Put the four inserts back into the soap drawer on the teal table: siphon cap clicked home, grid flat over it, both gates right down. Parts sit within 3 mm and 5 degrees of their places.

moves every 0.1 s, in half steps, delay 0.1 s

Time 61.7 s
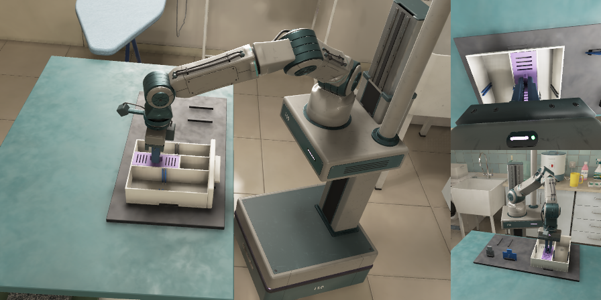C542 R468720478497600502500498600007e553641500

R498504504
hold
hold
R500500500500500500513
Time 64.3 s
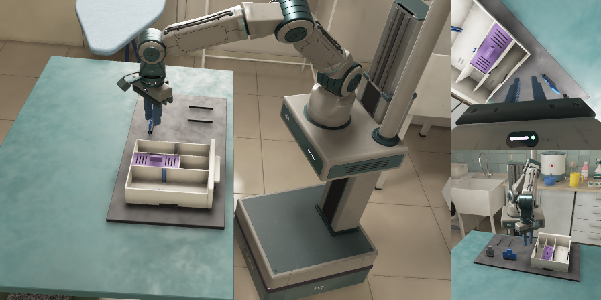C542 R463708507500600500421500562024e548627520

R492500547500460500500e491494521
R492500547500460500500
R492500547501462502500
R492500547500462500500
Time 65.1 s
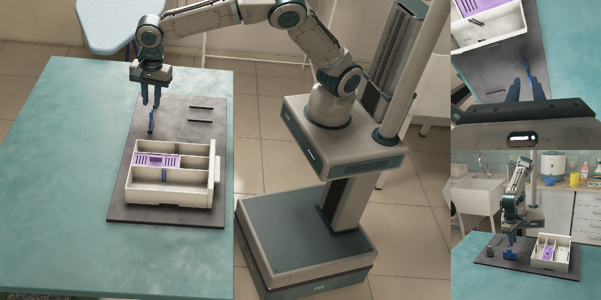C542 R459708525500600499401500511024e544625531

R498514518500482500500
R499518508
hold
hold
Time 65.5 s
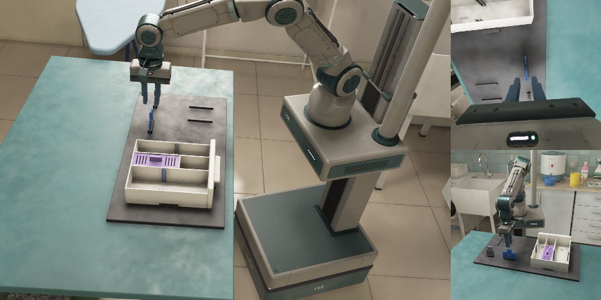C542 R459712529500600499400500501024e543625532

R502500499
hold
hold
hold
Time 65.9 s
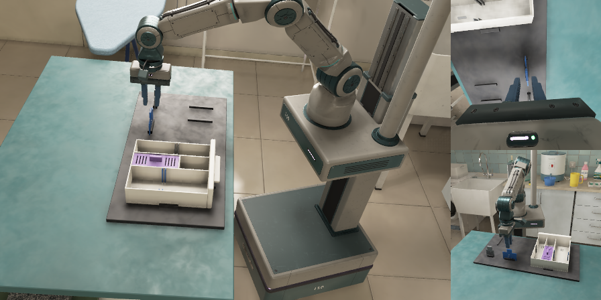C542 R459712528500600499400500501024e543625532

R498510501
R497522500
R497536500
R499540498
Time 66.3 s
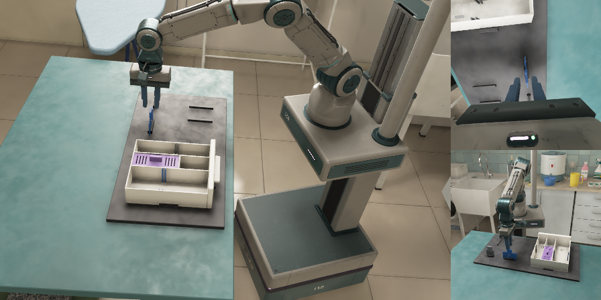C542 R459715528500600499400500501024e541626532

R500536500
R500526500
hold
R500504500
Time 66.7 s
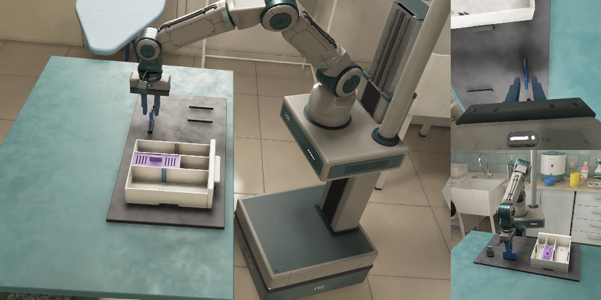C542 R459721528500600499400500501024e540628531

hold
R500500500502500499476
hold
hold
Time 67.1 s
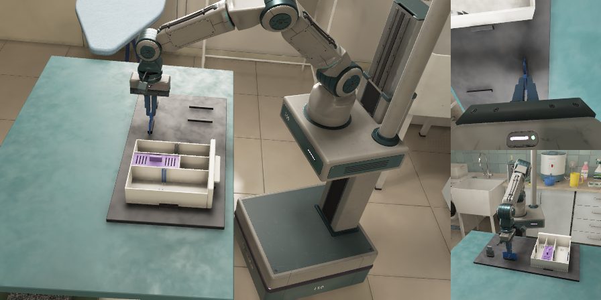C542 R459721528501600500400501501005e540628531

hold
R500492500
R500476500
R504454488e517488493
R509436464
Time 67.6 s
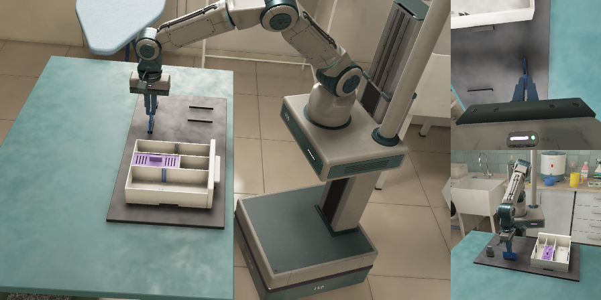C542 R459718528501600500400501501005e541627531

R515430435
R520436414
R523450401
R524460392
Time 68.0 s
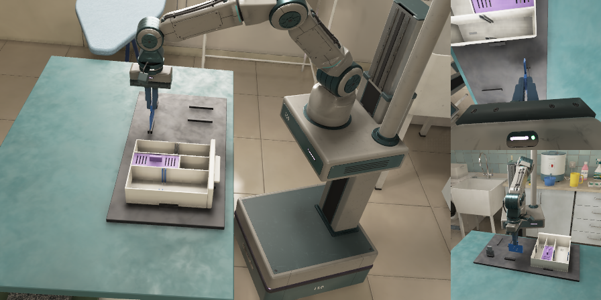C542 R462705515500600500400500501005e547624526

R524468389
R526472388e518512456
R526478388e514518454
R526484385e509524454
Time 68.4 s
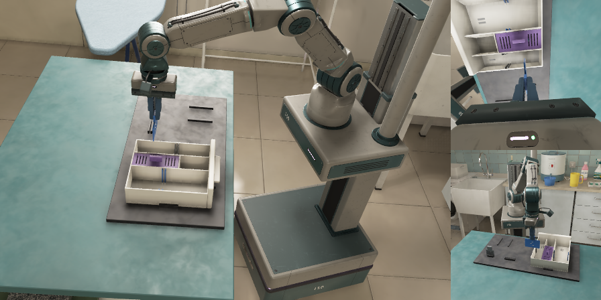C542 R467699493500600500400500501005e550627518

R525492387e504530458
R525500387e500538456
R523512401
R518528421
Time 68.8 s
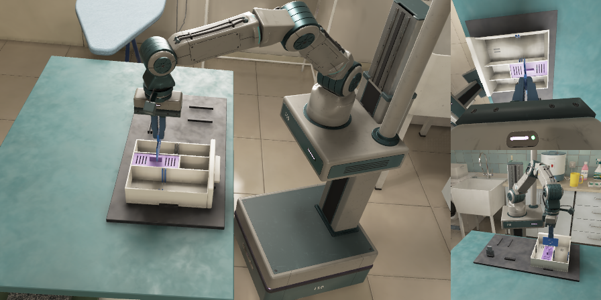C542 R472698470500600501400500501005e550634509

R511534450498498501500
R504534478
R502522496
hold
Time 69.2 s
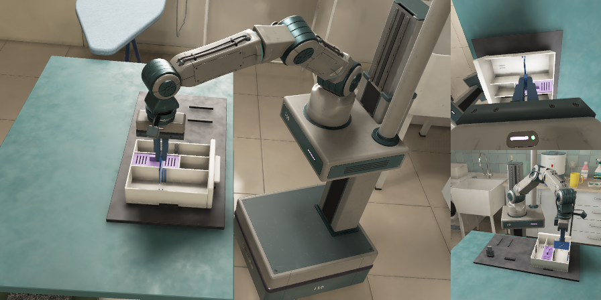C542 R474704461500600500400500500005e550637506

R500502500
hold
hold
hold
hold
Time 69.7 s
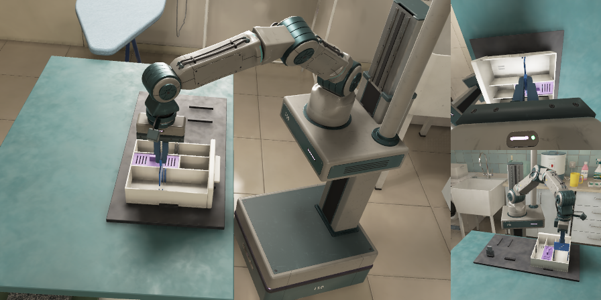C542 R474705461500600500400500500005e550637506

hold
R502508499
R503514498
R503522498502500499500
R502524499
R500536500
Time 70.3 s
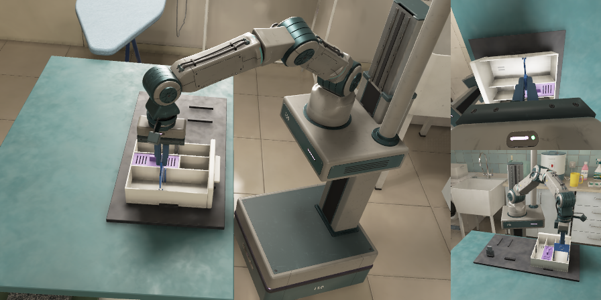C542 R474708461500600501400500500005e550638505

R500546500
R500552500
R500548500
R500536500
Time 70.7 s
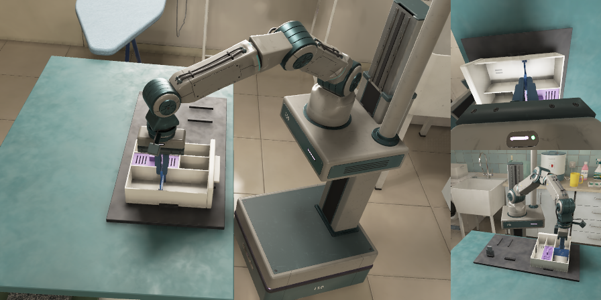C542 R474717461500600501400500500005e549640504

R500524500
R500512500
hold
hold
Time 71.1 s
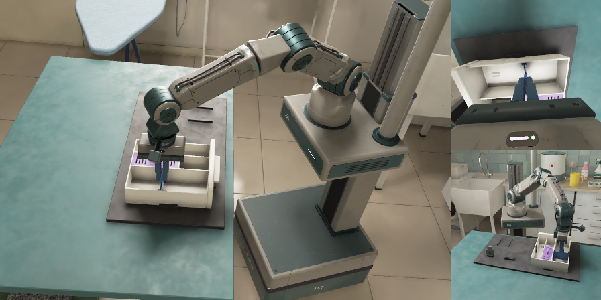C542 R475720461500600500400500500005e549640503

R500510500500500500515
hold
hold
hold
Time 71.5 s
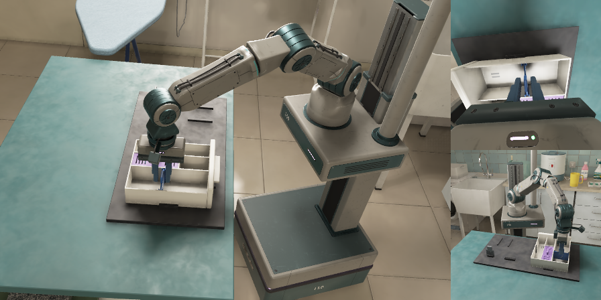C542 R474722461500600500400500500020e549641503

R501488502
R500474500
R498456514e507486507
R493444539e510472517
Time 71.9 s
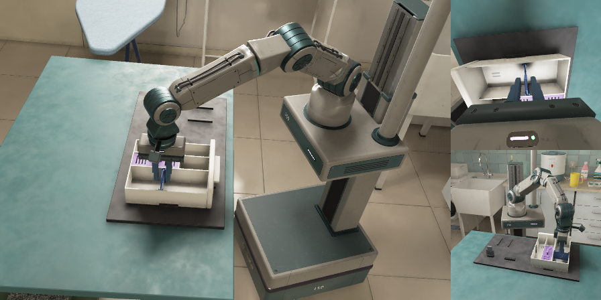C542 R475718461500600500400500500020e549639504

R490446569500500500504
R486456594
R483472610
R482482616
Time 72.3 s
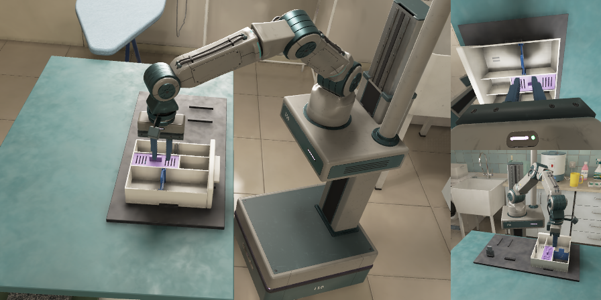C542 R472709475500600500400500500024e551630512

R482486616
R482492616
R480494617502502499500e496476542
R481498619e493482539
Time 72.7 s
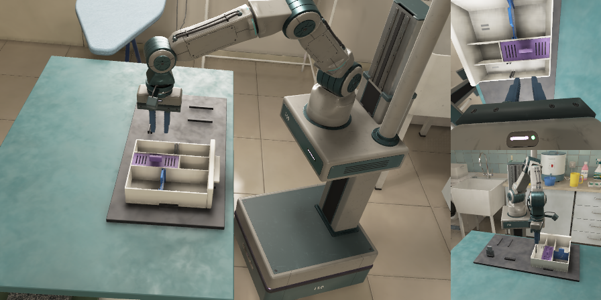C542 R469707499500600500400500500024e550624522

R482498616e492484540
R483502618e490486544
R481502619e487490544
R480504617e484496543
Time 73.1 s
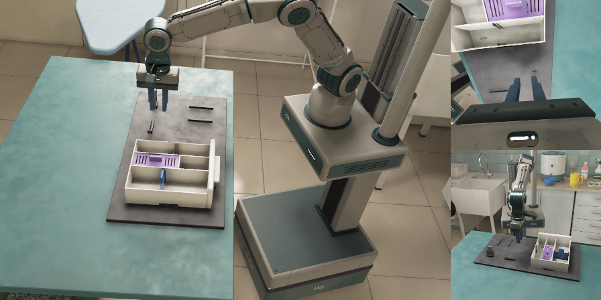C542 R465706522501600500400501501024e548621531

R482506616e482498544
R482508616e480500544
R483510610e477504541
R485514596
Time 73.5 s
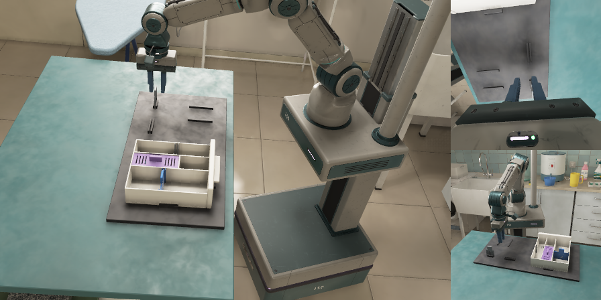C542 R461708545501600500400501501024e543621539

R490518569501500502500
R494520536
R498518511
hold
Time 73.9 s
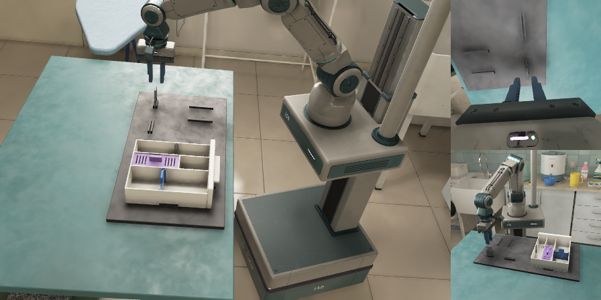C542 R459711557500600500400500501024e541622543

hold
hold
hold
hold
R499510498
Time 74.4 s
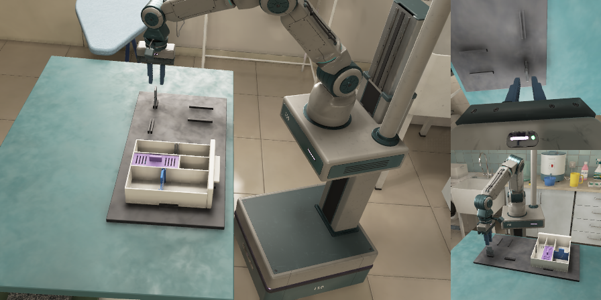C542 R459712557500600500400500501024e541622543

R496522498
R496538498497500500500
R496542498
R499536498
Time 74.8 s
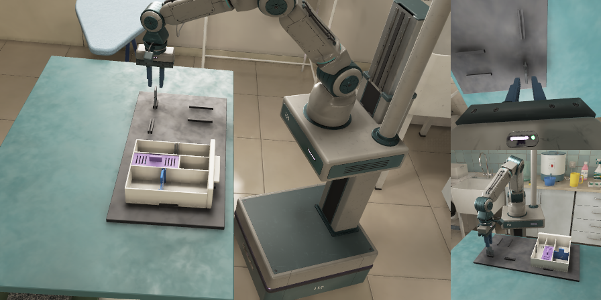C542 R459717557500600500400500501024e538625543

R499524498
R502512499
hold
R500500500
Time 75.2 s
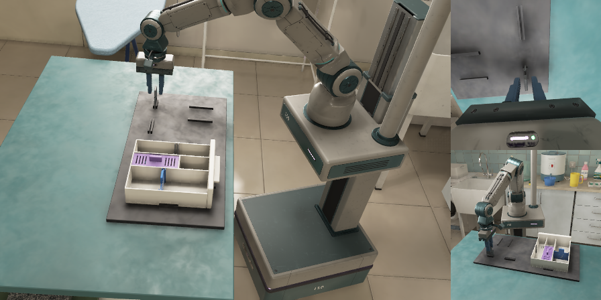C542 R459721557500600499400500501024e537626543

R500500500500500500476
hold
hold
hold
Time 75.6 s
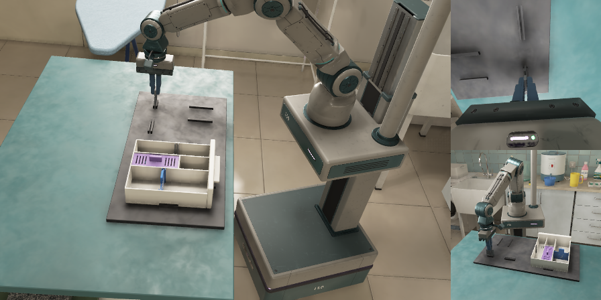C542 R459721557500600499400500501005e537626543

R500498500
R500486500
R502470496
R511458470
R520454439e536478472
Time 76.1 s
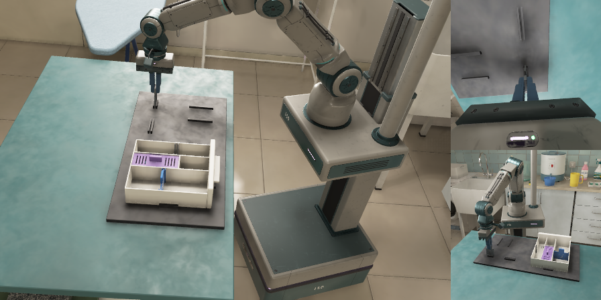C542 R459718556500600499400500501005e540624542

R529456413e543476460
R534462402
R536466398
R533470395
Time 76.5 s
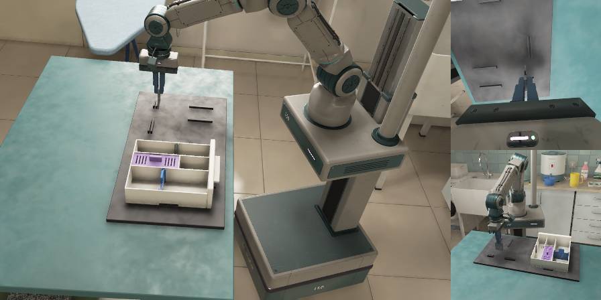C542 R465710539500600499400500501005e548619535

R535472394
R533474395
R536478396
R535480394e529500462
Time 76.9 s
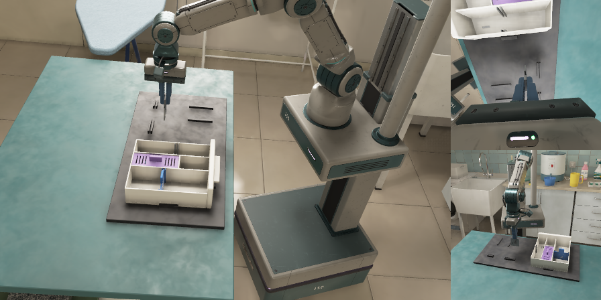C542 R472704518500600500400500501005e555617529

R535482394
R533488398
R530500415
R522512435
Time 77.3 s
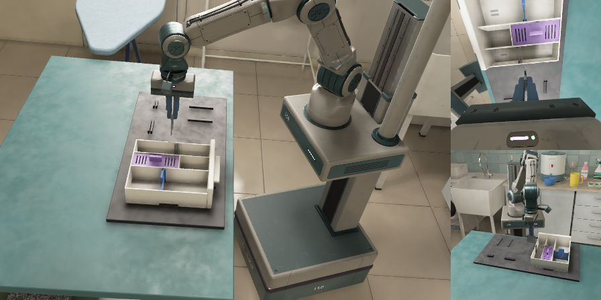C542 R478701498500600500400500501005e560617522

R513520464
R502524486
R500516500
hold
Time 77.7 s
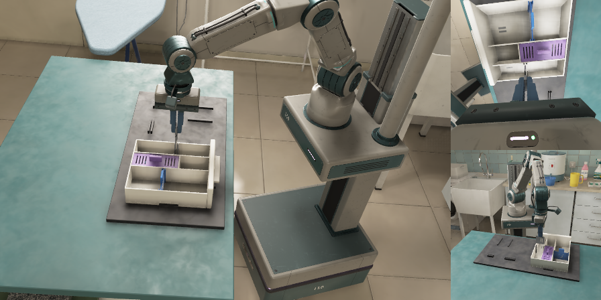C542 R481705491500600500400500501005e560619520

hold
hold
hold
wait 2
R497508500502498499500
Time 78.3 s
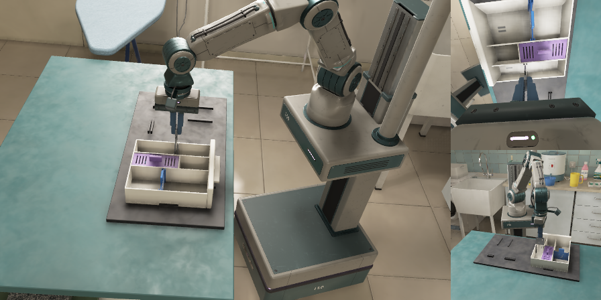C542 R481705491500600500400500501005e560619520

R499516498
R499522498
R500524500
R500536500
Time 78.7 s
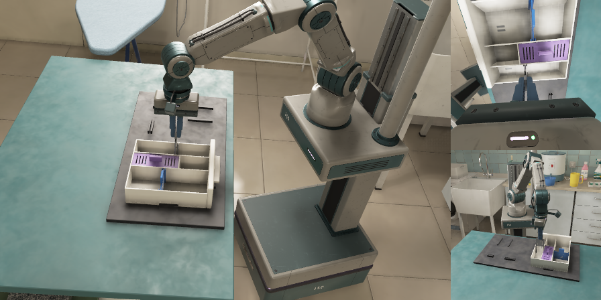C542 R481709491500600500400500500005e558620519

R500550500
R500552500e491516484
R501544502
R500532500
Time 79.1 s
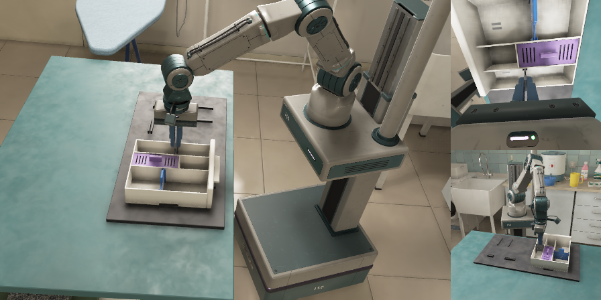C542 R481718491501600500400501500005e556623516

R500522500
hold
R500508500
hold
